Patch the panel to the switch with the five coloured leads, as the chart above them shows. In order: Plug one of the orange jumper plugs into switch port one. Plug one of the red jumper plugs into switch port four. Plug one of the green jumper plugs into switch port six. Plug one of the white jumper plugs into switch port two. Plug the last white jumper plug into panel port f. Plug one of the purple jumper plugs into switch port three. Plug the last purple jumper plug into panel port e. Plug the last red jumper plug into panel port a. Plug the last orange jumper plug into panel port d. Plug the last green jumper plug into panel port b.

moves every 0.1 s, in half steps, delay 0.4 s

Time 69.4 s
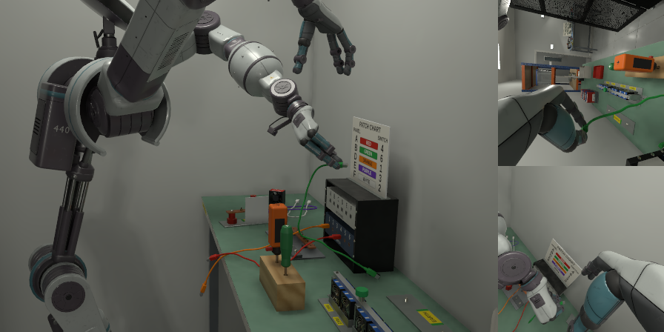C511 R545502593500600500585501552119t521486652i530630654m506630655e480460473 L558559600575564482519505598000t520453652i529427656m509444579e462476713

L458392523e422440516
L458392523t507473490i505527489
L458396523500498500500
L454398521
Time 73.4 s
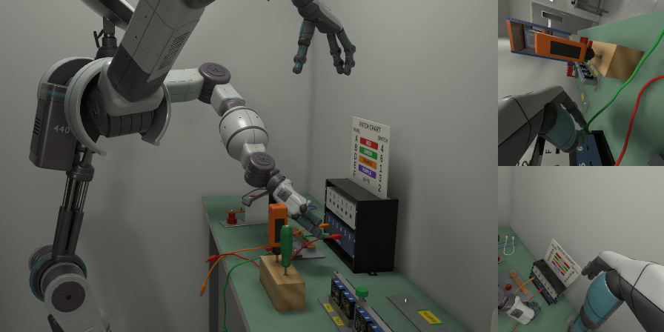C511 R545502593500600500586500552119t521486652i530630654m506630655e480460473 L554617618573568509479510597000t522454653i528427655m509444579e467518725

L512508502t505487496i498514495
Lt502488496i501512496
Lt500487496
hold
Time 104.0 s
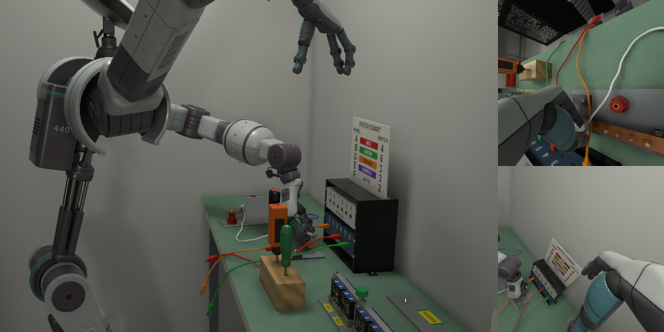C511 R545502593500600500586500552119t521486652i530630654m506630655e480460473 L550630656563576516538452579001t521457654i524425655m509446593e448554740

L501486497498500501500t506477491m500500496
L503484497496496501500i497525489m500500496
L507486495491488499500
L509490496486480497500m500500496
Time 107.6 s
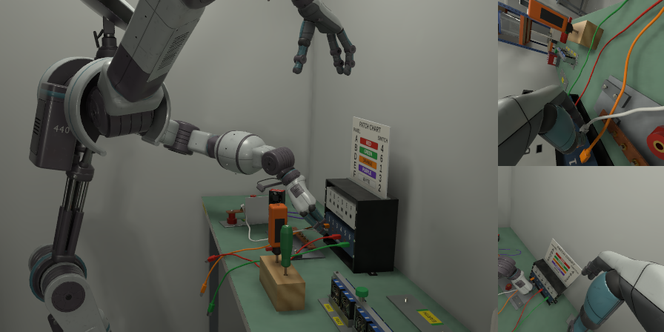C511 R545502593500600500586500552119t521486652i530630654m506630655e480460473 L559625655560578519481491598000t517455652i525427655m509444579e438570741

L504500505488492496500
L503500503488492496500
L506498504488492496500
L503500503488494496500
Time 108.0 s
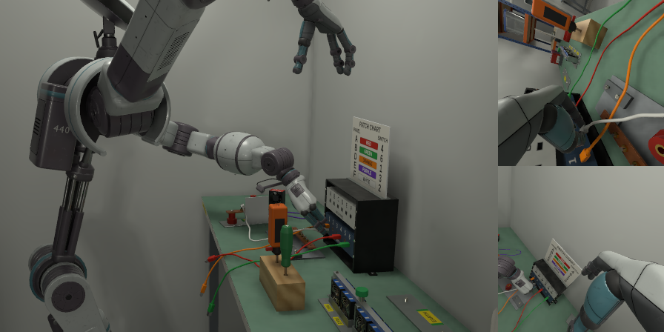C511 R545502593500600500586500552119t521486652i530630654m506630655e480460473 L559625655560578517478495597000t516455652i525427655m509444579e437571742

L503502503488492496500
L506500504490492496500
L505500502490492496500
L505498502488492496500
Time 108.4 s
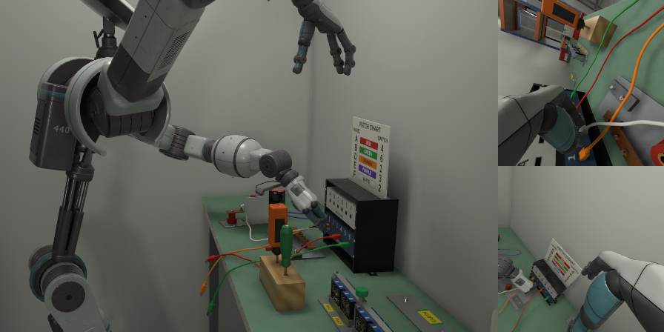C511 R545502593500600500586500552119t521486652i530630654m506630655e480460473 L560625656561578514473504596000t515455652i525427655m509444579e434575742

L503500501490494497500
L501500502
hold
hold
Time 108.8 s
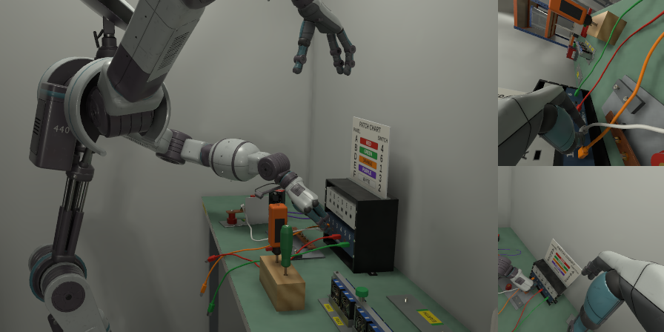C511 R545502593500600500586500552119t521486652i530630654m506630655e480460473 L561625656562578511468513594000t515455652i525428655m509444579e431579742

hold
hold
hold
L499500498497494499500
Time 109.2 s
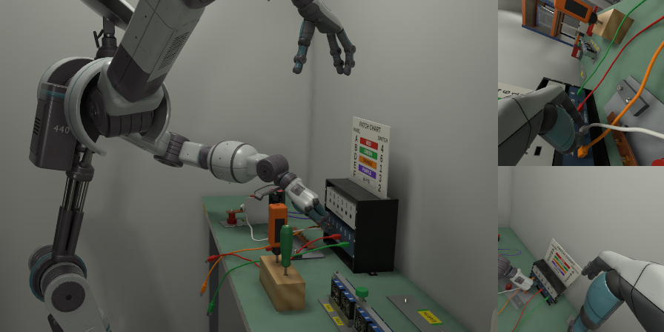C511 R545502593500600500586500552119t521486652i530630654m506630655e480460473 L562625656563577509466517592000t515455652i525428655m509444579e429581741

L499502498494490500500
L499502496494488500500
L501500497494486500500
L501500497493486499500
L499504498494488500500
L500500500496492500500
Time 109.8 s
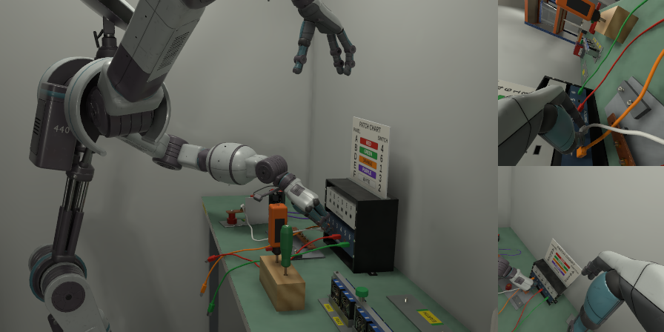C511 R545502593500600500586500552119t521486652i530630654m506630655e480460473 L562625656562578510462519590000t515455652i525428655m509444579e428583741

hold
hold
hold
L498500501497498499500
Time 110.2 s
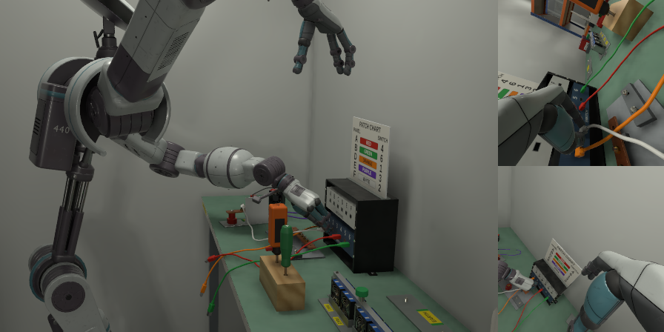C511 R545502593500600500586500552119t521486652i530630654m506630655e480460473 L561625656561578512454523586000t514455652i525428655m509444579e426590738

L499500503490496497500
L501502504488496496500
L506502504
L509500501
L509500501
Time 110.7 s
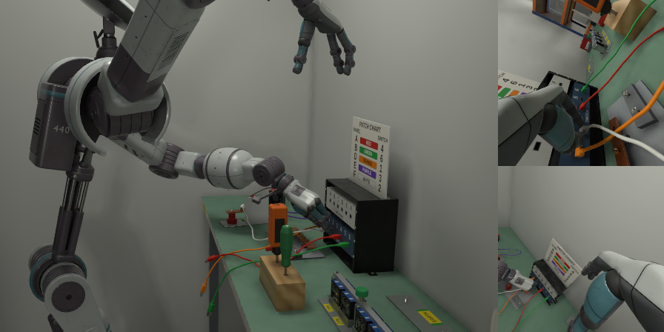C511 R545502593500600500586500552119t521486652i530630654m506630655e480460473 L562625656561578512453524585000t514455652i525428655m509444579e425591737

L509500501
L510500503
L510500503
L510500503t502490497
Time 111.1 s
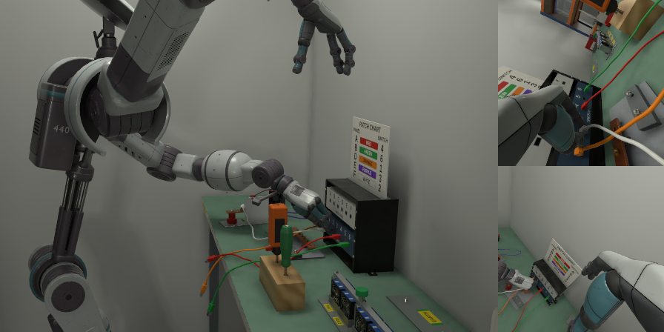C511 R545502594500600500586500552119t521486652i530630654m506630655e480460473 L562625656562578508452530583000t514455652i525428655m509444579e423593737

L510502503
hold
L505502502
hold
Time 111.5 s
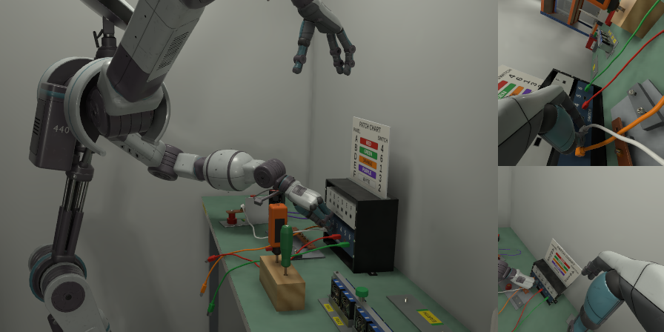C511 R545502593500600500586500552119t521486652i530630654m506630655e480460473 L564625657562578508452530583000t515455652i525428655m509444579e425592736

hold
L503502501t501495499i500505499
L500500500502502499500t499500500i500501500
L497502499507508497500t500501500i500499500
L496504500517516493500
L494504500522520491500t500501500i500499500
L491504499523522493500
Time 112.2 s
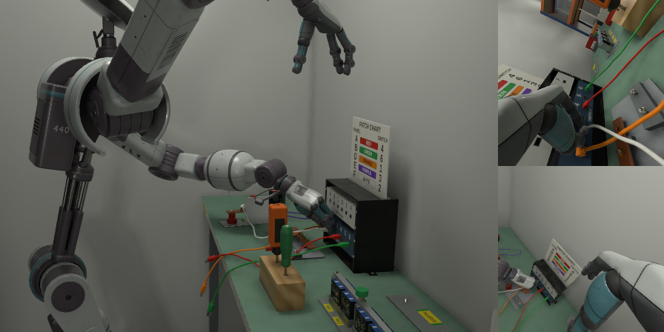C511 R545502593500600500586500552119t521486652i530630654m506630655e480460473 L564625657562578508452530583000t514456652i525428654m509444579e425592736

L491504499523522493500t500502500
L491504499522520491500t501502500i500500499e515450520
L491504499522520491500e514452518
L492504501521520494500t502502500e513456516
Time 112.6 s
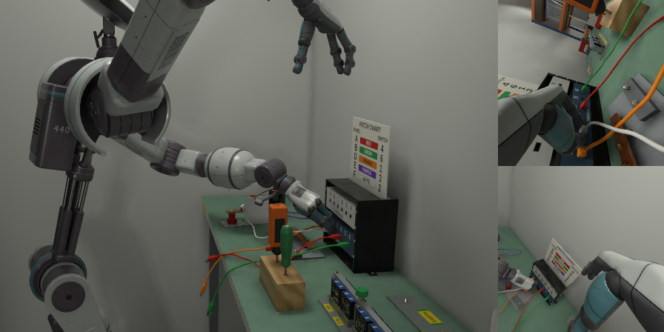C511 R545502593500600500586500552119t521486652i530630654m506630655e480460473 L564625656566574510461523589001t514456652i525426655m509444579e426587739

L494502500514514497500e511472511
hold
Lt508502502i498497501m500502514
Lt508497501i499501500m500502513
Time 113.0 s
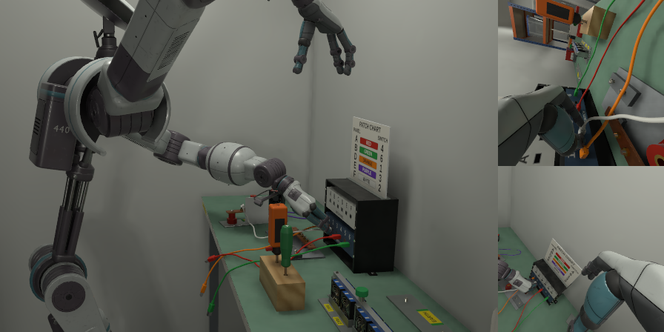C511 R545502593500600500586500552119t521486652i530630654m506630655e480460473 L562626656572568512475509596002t513458652i525426654m509444579e429578743

Lt507493499i500506498m500501506
Lt505485496i502515495m500500497
L500502500t505475490i504525490
Lt505474489i505526489m500500496
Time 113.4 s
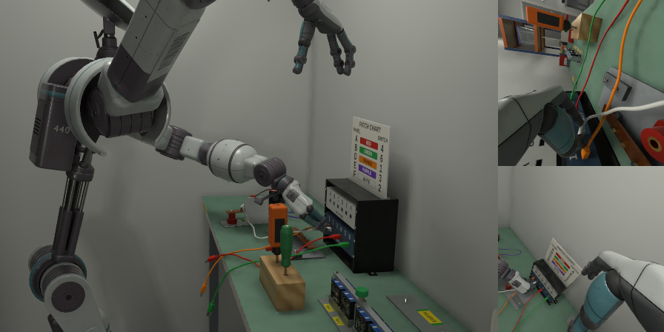C511 R545502593500600500586500552119t521486652i530630654m506630655e480460473 L562626656574566512481504598002t515458652i525425654m509445581e430575744

Lt504481493i503518493m500500496
Lt503483494i502517494m500500496
Lt502479492i499521491m500500496
L500502500t504474490i503525489m500500497
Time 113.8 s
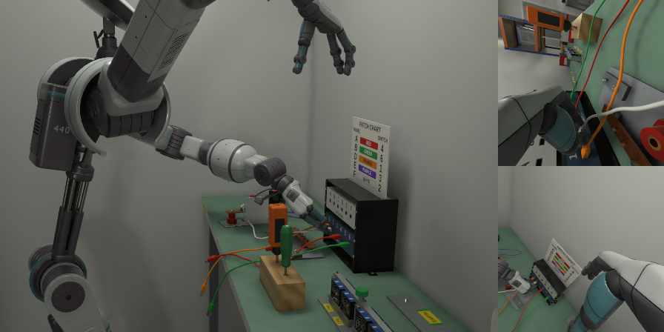C511 R545502593500600500586500552119t521486652i530630654m506630655e480460473 L562626656574566512481504598000t520456652i524427654m509446587e430575744

L510500503t505470487i505529486m500499497
L517500506t506467485i506532484
L523500508t507464483i507534483m500498498
L525502509
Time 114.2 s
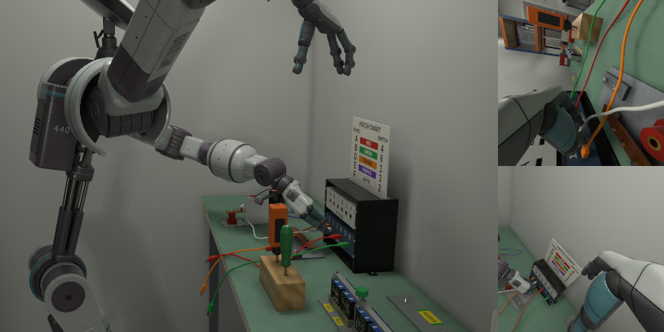C511 R545502593500600500586500552119t521486652i530630654m506630655e480460473 L562626656574566512481504598000t520455652i525427654m509446582e430575744

L528504510t506465483
hold
L521504509
L518504508
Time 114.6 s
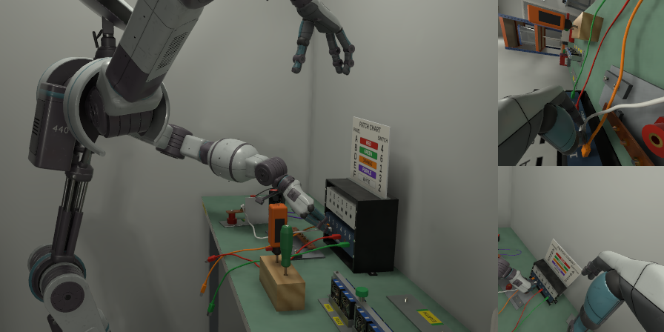C511 R544502593500600500585500552119t521486652i530630654m506630655e480460473 L563626657574566511481504598000t520454652i525428653m509445579e431574744

L509504505
L501504502
L497504499
L495502498
hold
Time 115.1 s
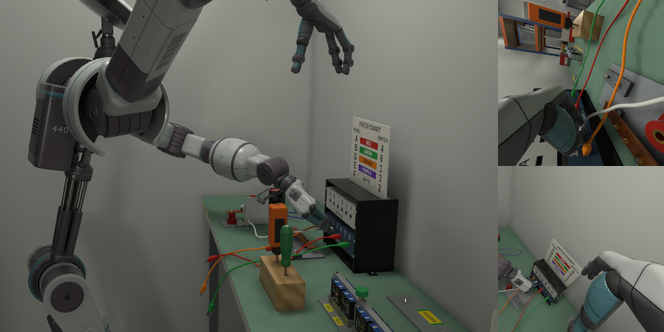C511 R544502593500600500586500552119t521486652i530630654m506630655e480460473 L564626657574567511481504598000t521454651i525427653m509444578e433573744

hold
L499502498
hold
L499502498
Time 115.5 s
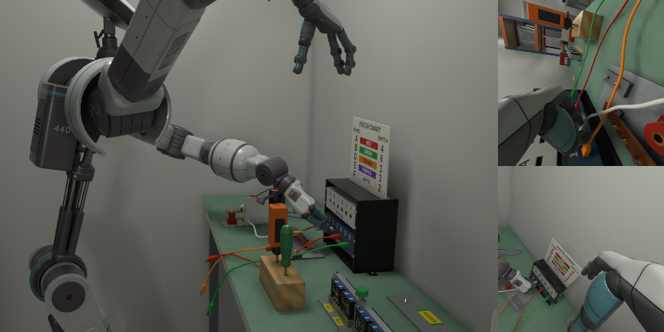C511 R545502594500600500586501552119t521486652i530630654m506630655e480460473 L563626657574566512481504598000t519454651i524427654m509444578e431574744

hold
hold
L500500500500500500500
hold
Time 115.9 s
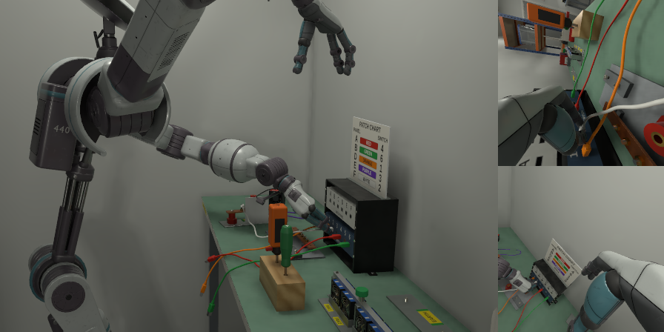C511 R545502593500600500586500552119t521486652i530630654m506630655e480460473 L563626657574566512481504598000t519454651i524427654m509444578e431574744

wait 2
Lt506473489i505527488
Lt502490497i502510497
Lt500501500i499500500
Li499499500
hold
Lt500500499
L500500500
L496492500t501500500
L490478497t501500500i500500499
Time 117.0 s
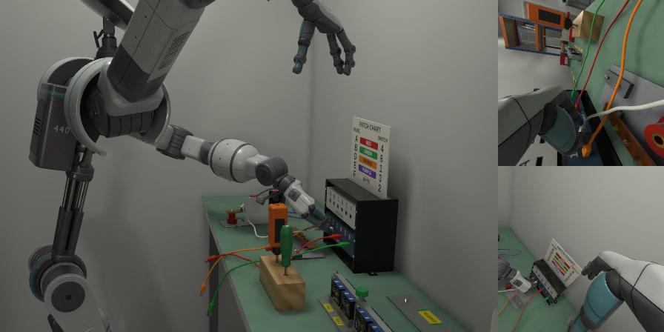C511 R545502593500600500586500552119t521486652i530630654m506630655e480460473 L563626656574566512481504598001t519456652i524426654m509444578e431574744

L482458499498496501500
L475442503496490501500
L468434513495484504500t501503501i500499501m500501505
L466432522493478503500i499498501
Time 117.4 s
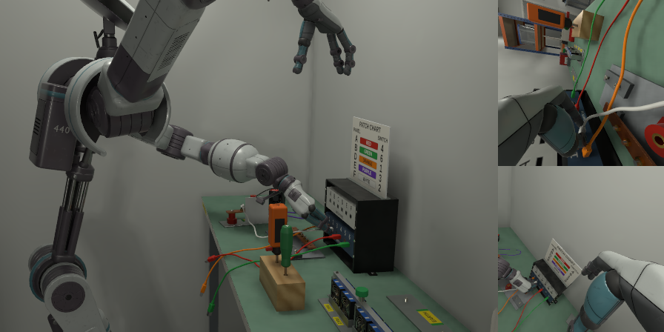C511 R545502593500600500586500552119t521486652i530630654m506630655e480460473 L563625656574566512481504598002t519457651i524425654m509444578e431574744

L464440534491472504500t501504501m500501509
L460456544491466504500t501502501i500499501m500500504
L452472558490464502500t501502501i500499501m500500503
L447486562487464501500m500500503
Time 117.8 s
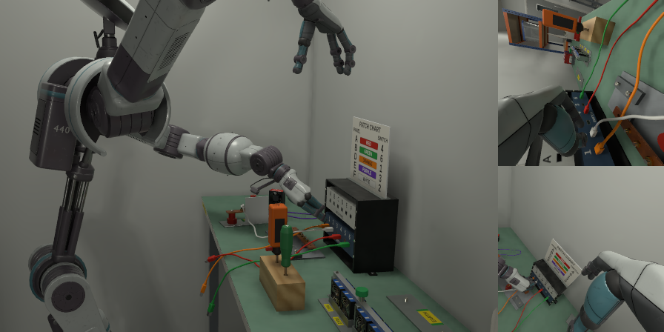C511 R545502593500600500585500552119t521486652i530630654m506630655e480460473 L558615657572567515475506597002t520457651i524425653m509444579e427574746

L443494568487464501500
L441498569487462501500
L441500569489462500500m499500503
L443502568489464500500
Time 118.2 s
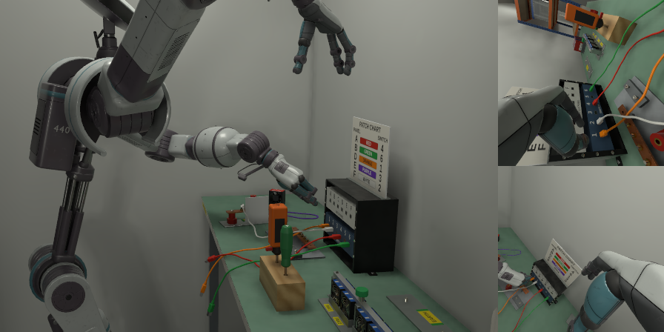C511 R545502593500600500585500552119t521486652i530630654m506630655e480460473 L550605666566570525454511588006t521461653i524423655m509445586e417579749

L443502568489464500500m500500503e428514509
L442502571489464500500m500500502
L441500569488462498500
L441500569488462498500
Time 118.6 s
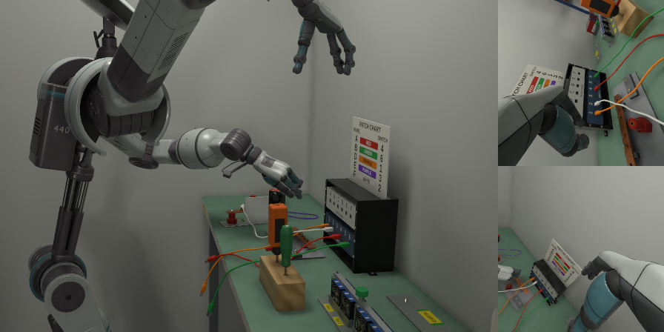C511 R545502593500600500585500552119t521486652i530630654m506630655e480460473 L537604680558574534434519572007t521462653i524423655m509445590e401586751

L441500569490464496500
L442500571491464495500
L443502568491464493500
L443502568491462493500e435496500
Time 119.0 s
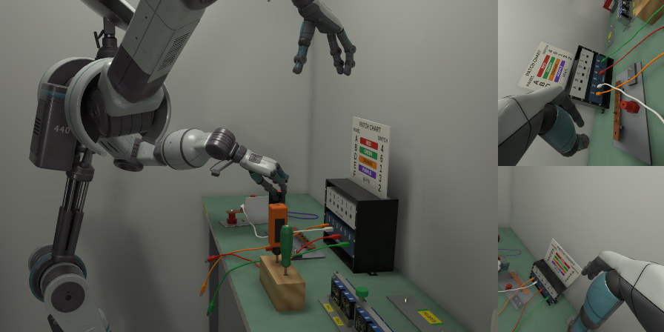C511 R545502593500600500585500552119t521486652i530630654m506630655e480460473 L525604695549577541418525551007t521462653i524423655m508445593e386588752

L444504570491462495500
L443504568491464495500
L448516564491464495500
L454528557493466494500
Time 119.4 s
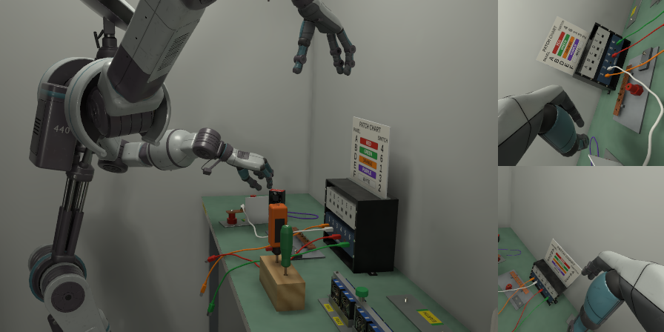C511 R545502593500600500585500552119t521486652i530630654m506630655e480460473 L513604709541579546409532527007t521462653i524423655m508445593e371589752

L467544541493470494500
L476554527496476495500
L488558513499484496500e485526480
L496552506499492498500
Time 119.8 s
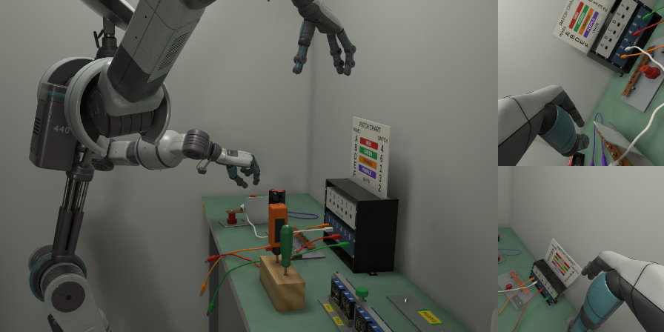C511 R545502593500600500585500552119t521486652i530630654m506630655e480460473 L501606723532580550407537501007t521462653i524423655m508445593e359588752

L501540502500496500500
L499530498
L499514498
L500504500
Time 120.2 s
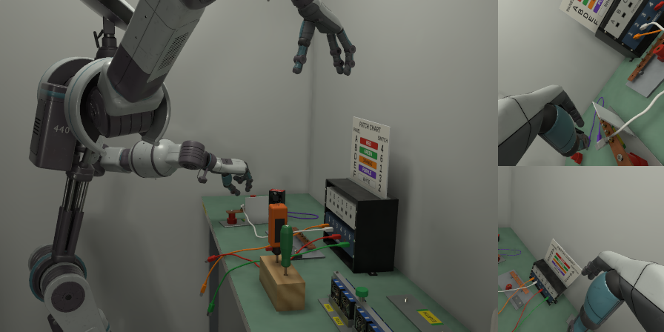C511 R545502593500600500586500552119t521486652i530630654m506630655e480460473 L495615730527581552410540484007t521462653i524423655m508445593e353592748

hold
hold
hold
L491514504498504490500t500503500i499497500
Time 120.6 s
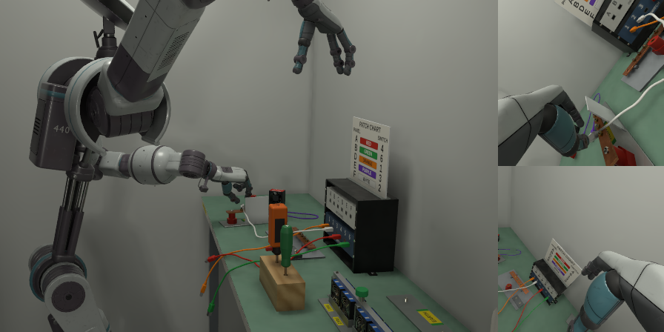C511 R545502593500600500586500552119t521486652i530630654m506630655e480460473 L495621730526581552410540482007t521462653i524423655m508445593e352595746

L484528509499506481500
L486534508500506483500t500502500
L498524505500504489500i500499500
L509516505
L510514503499502498500
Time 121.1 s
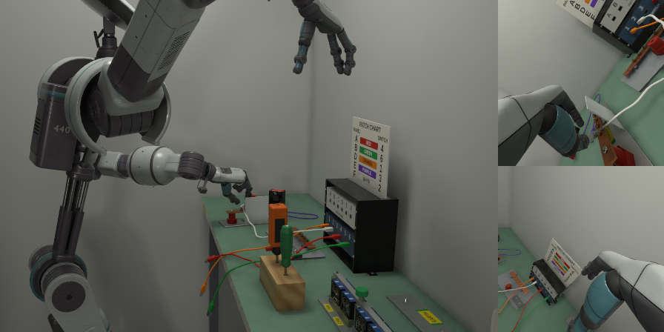C511 R546502593500600500586500552119t521486652i530630654m506630655e480460473 L494623730530580551411544484009t521463653i523421655m508445593e350594746

L509510501
L504508500
hold
hold
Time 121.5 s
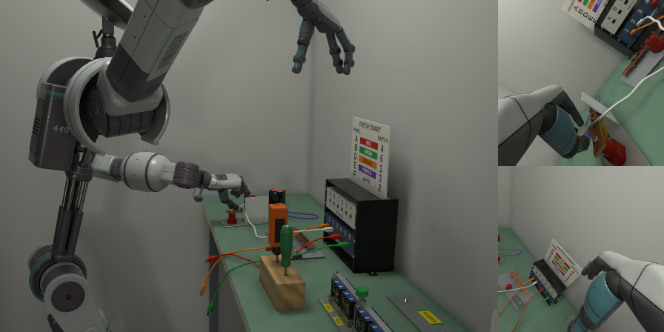C511 R545502593500600500586500552119t521486652i530630654m506630655e480460473 L494628731537578550414549486011t521464653i523420655m508445593e344594744

L500500500
hold
hold
Lt500497500i500504500
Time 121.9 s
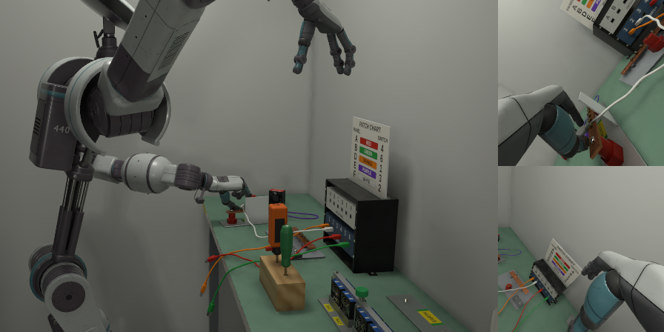C511 R545502593500600500586500552119t521486652i530630654m506630655e480460473 L495629731537578550414550486011t521464653i523420655m508445593e344595743

Lt500495500i500506500
L500500500
Lt500496500i501506500
Lt500496500i501506500
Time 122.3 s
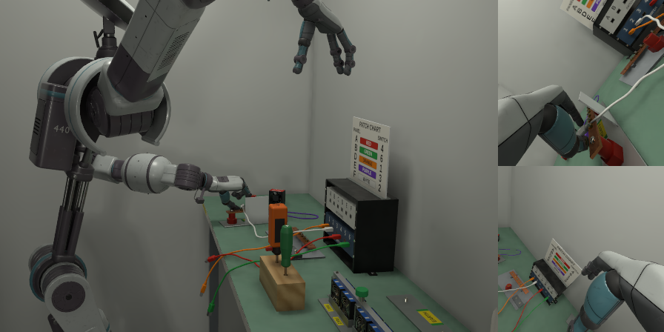C511 R545502593500600500586500552119t521486652i530630654m506630655e480460473 L495629731537578550414550486010t521464653i523420655m508445593e344595743

Lt500496500i500504500
Lt501497499i501504498
Lt501492497i502510496m500500497
Lt502486495i503515494m500501496
